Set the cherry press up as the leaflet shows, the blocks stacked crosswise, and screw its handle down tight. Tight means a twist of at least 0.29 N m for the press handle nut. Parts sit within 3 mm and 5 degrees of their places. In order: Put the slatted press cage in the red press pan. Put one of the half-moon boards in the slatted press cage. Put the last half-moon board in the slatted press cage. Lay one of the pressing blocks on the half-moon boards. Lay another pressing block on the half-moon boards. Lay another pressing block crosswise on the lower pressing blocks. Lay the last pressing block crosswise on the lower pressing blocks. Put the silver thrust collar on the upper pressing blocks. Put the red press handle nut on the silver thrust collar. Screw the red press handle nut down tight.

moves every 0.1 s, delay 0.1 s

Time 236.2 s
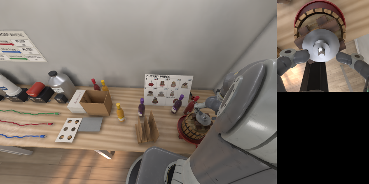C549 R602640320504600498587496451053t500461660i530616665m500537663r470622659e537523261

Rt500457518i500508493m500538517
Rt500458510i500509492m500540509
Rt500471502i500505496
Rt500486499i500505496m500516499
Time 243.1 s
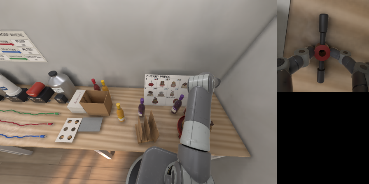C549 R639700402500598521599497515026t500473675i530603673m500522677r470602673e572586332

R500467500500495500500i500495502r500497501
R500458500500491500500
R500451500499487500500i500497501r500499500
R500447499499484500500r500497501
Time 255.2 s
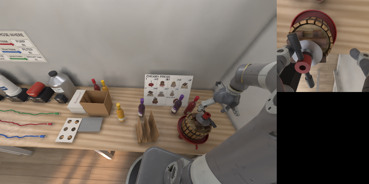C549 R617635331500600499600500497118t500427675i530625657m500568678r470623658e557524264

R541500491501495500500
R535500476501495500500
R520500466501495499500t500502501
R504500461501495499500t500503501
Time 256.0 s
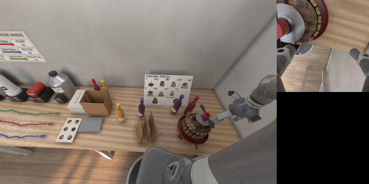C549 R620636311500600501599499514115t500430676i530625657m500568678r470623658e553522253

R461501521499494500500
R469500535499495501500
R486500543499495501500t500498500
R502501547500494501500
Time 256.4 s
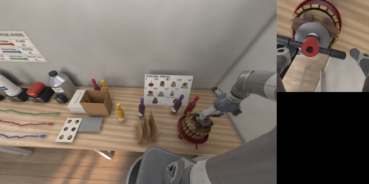C549 R608636324501600500597499523115t500430676i530625657m500568678r470623658e552523256

R519501541501494501500
R532501530501495500500
R540501513501495500500
R542501497501495500500t500501500
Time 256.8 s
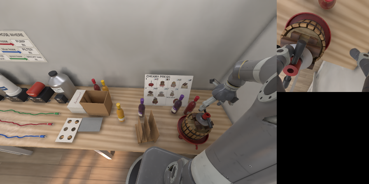C549 R619636337500600499595501531118t500427676i530625657m500568678r470623658e560526269

R535500480501495499500
R524500468501494499500t500502500
R506499462501494500500
R489500461500495500500
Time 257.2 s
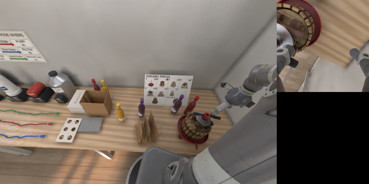C549 R629637323500600501592500540116t500430676i530625657m500568678r470623658e562526266

R473500469499495499500
R461500482499494499500
R456501500499494500500
R458501515500494501500
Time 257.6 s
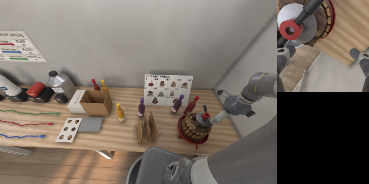C549 R612637318501600501588499548115t500430676i530625657m500568678r470623658e553523255

R467501531500494501500t500498500
R479501541499495501500t500498499
R496501545499495501500
R513501544500495500500
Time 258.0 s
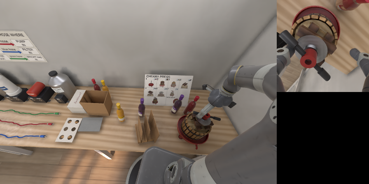C549 R606637333500600499584500555117t500428675i530625657m500568678r470623658e555524261

R528500532501494500500
R538500519501494500500
R540500501501495500500t500502501
R537501484501495500500
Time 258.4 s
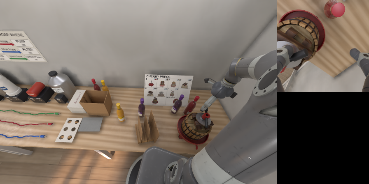C549 R620637342500600499579501562118t500427675i530625657m500568678r470623658e563527273

R525500469501494500500t500502501
R512500461501494500500t500502501
R493500461500494499500
R476500465500494499500
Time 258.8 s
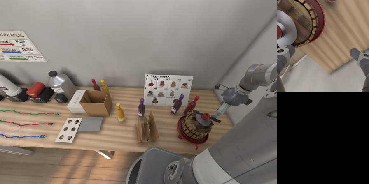C549 R625638327500600500573500569115t500430676i530625657m500568678r470623658e561525265

R463500478500495500500t500499500
R456500492499495500500
R462501503499495500500t500498500
R474501509t500498499
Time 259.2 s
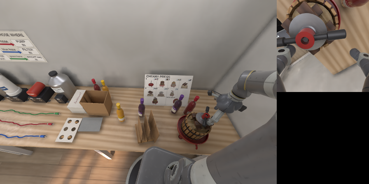C549 R609638322501600501567499574115t500430676i530625657m500568678r470623658e552522255

R487500508499499501500t500498499
Rt500498499
R499500501
hold
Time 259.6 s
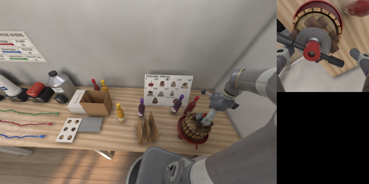C549 R605638324500600500566500575117t500428676i530625657m500568678r470623658e552523255

hold
R496499495500501500500
R491497489500504500500
R491497489500509500500t500501500
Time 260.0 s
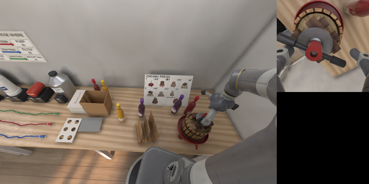C549 R603637321500600500569500572117t500428675i530625657m500568678r470623658e550522252

R495498494500514500500
R498500498500516500500
R500500499500516500500
R500500500500516500500
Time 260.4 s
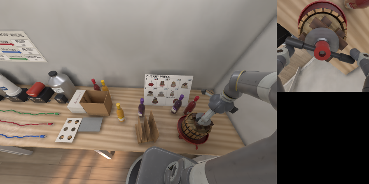C549 R602637320500600500583500556117t500428675i530625657m500568678r470623658e549522250

R500500500500517500500
R500500500500517500500
R500500500500516500500
R500500500500516500500t500501501
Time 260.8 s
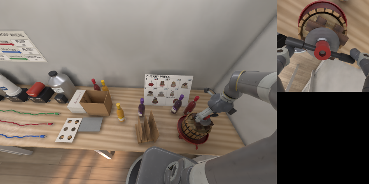C549 R602637320500600500594500533117t500428675i530625657m500569678r470623658e549522250

R500500500500517500500
R500500500500517500500
R500500500500516500500
R500500500500516500500
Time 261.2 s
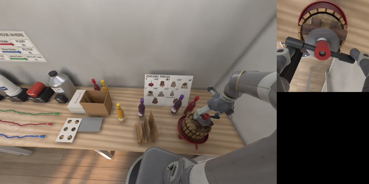C549 R602637320500600500600500507117t500429676i530625657m500569678r470623658e549522250

R500500500500517500500
R501500500500517500500t500501500m500501500
R501500500500517500500
R500500500501517500500
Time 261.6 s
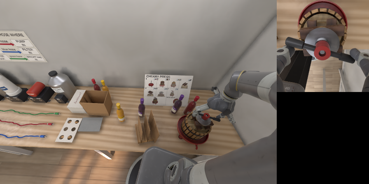C549 R602637320500600500598500482117t500428676i530625657m500569678r470623658e549522251

R500500500501517500500
R500500500500516500500
R501500500500515500500
R501500500500515500500
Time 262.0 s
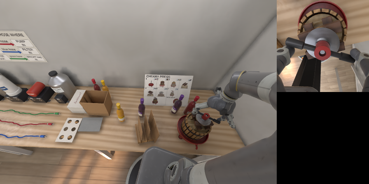C549 R602637320500600500592500461118t500428676i530625657m500569678r470623658e549522250

R501500500500514500500
R501501500500513500500
R501502500500513500500
R501503500500513500500t500502500
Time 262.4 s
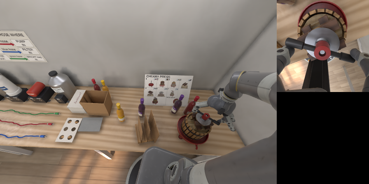C549 R602637320500600500585500447118t500428676i530625657m500569678r470623658e549522250

R501503500500513500500
R501504500500512500500
R501504500500510500500t500502500m500499500
R501504500500509500500
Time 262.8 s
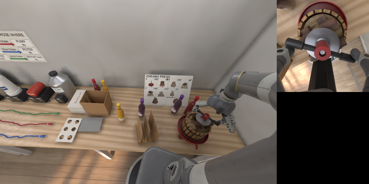C549 R602637320501600501582500442118t500428676i530625657m500570678r470623658e549522250

R501504500499510501500
R501504500499510501500
R501504499500510500500t500502500m500498500
R501504499500510500500
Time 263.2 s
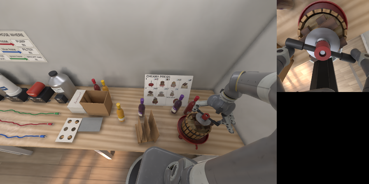C549 R602637320500600501580500440118t500428675i530625657m500570677r470623658e549522250

R501505500500511500500
Rt500503501m500498501
R501504499499511500500
hold
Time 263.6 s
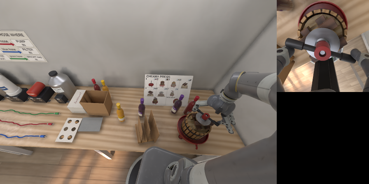C549 R602637320501600501579500438118t500428675i530625657m500570677r470623658e549522250

R501505500500511501500m500497501
R501505499500511500500
R501505499499511500500t500503501
R501505500499511500500
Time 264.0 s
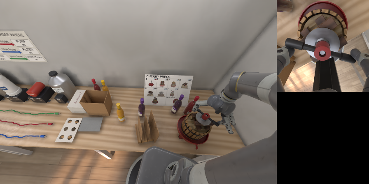C549 R602638320500600501577500437118t500428675i530625657m500570678r470623658e549522250

R501505500499512500500m500496501
Rm500496502
R501505499499511500500t500503502
R501504499499510500500
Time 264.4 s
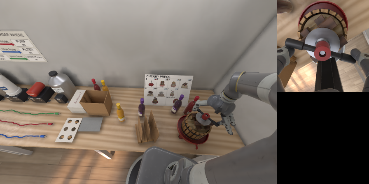C549 R602638320500600501575501434119t500428676i530625657m500570678r470623658e549522250

Rt500503501m500498501
R501504500t500505500i500498502m500495500r500500499
Rt500507500i500493506m500491500r500497502
Rt500510501i500493506m500485501r500493505
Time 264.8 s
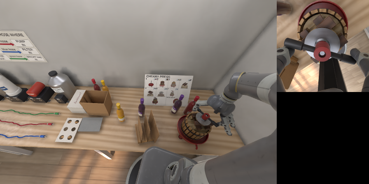C549 R602638320500600501572501431117t500428676i530623659m500569678r470620661e549522251

Ri500493505m500486501r500496503
R501500500500501500500t500506501i500498502m500492501r500502498
R501499500499497499500t500497501i500504497m500503501r500509492
R501495500499494499500t500488500i500507494m500514500r500508494
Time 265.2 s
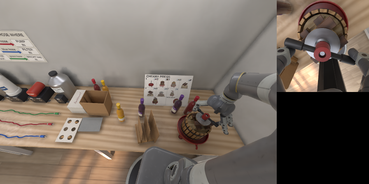C549 R602638320500600500575500433111t500430676i530619662m500564679r470613667e549522251

R500490500500493500500i500506495m500516499
R500480499500495500500t500491499r500505496
R500470500500497500500i500505496r500505496
R499464500i500503497r500505495
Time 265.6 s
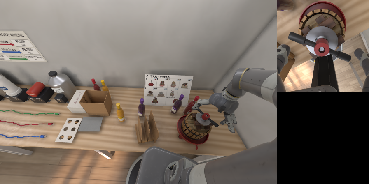C549 R602630320500600501580500440138t500419676i530623658m500580678r470620662e546522247

R500462500
R500468500r500505496
R500479500
R500489500r500505496
